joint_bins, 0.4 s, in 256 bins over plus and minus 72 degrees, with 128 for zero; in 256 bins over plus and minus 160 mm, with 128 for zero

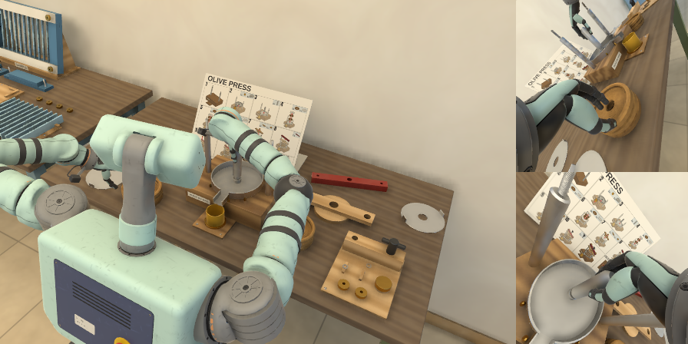R joints 108 17 -65 65 85 -102 101, 627 100 955, 1 1 -100, 100 1 1, 20, tips 12 22 105, 18 56 106, 4 54 105. L joints 116 125 -126 119 146 -32 -53, 421 401 862, 16 -14 -98, -75 62 -21, 28, tips 13 -19 104, 20 -60 106, 5 -60 105. Torso joints 153. Base. Camera -274 -411 1720, 70 34 -62, 47 -88 5

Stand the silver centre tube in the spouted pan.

127 128 127 128 127 129 128 18 128 128 128 128 128 128 128 128 128 128 128 128 128 128 128 128 89 128 128 128 128 128 128 128 128 128 128 128 128 128
